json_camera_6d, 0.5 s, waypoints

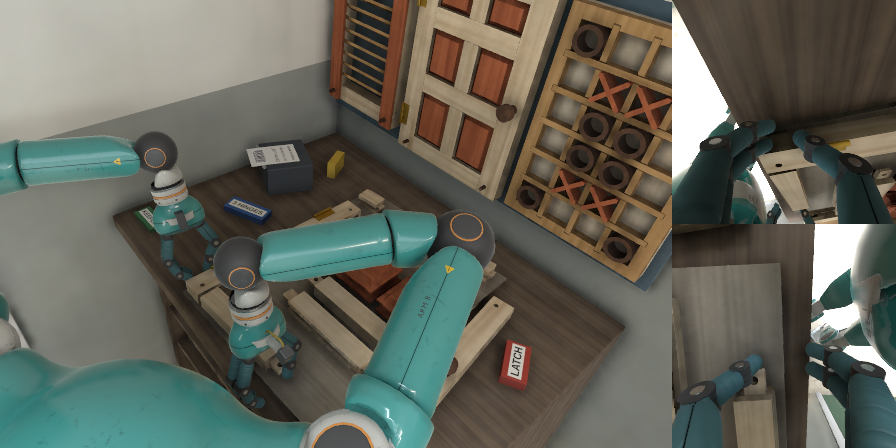R -103 251 800, 10 84 53, -72 43 -55, 47, tips 0 -33 145, 12 31 147, -12 31 147. L -265 84 969, 18 88 44, 88 -35 33, 20, tips 0 18 145, 12 -17 147, -12 -20 147. Base. Camera 742, 6 -76 -65
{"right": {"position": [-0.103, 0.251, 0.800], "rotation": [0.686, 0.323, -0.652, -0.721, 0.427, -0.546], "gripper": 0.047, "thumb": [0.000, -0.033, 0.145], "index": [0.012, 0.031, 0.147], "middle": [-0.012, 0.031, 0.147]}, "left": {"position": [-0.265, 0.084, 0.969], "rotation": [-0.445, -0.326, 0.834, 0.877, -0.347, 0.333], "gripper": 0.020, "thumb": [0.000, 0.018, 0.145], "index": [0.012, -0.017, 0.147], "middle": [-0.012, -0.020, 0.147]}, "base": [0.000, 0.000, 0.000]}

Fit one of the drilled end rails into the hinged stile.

{"right": {"position": [-0.112, 0.244, 0.807], "rotation": [0.707, 0.325, -0.629, -0.702, 0.432, -0.566], "gripper": 0.046, "thumb": [0.000, -0.032, 0.145], "index": [0.012, 0.032, 0.147], "middle": [-0.012, 0.032, 0.147]}, "left": {"position": [-0.259, 0.088, 0.965], "rotation": [-0.449, -0.311, 0.837, 0.871, -0.359, 0.335], "gripper": 0.004, "thumb": [0.000, 0.019, 0.145], "index": [0.012, -0.018, 0.147], "middle": [-0.012, -0.009, 0.144]}, "base": [0.000, 0.000, 0.000]}
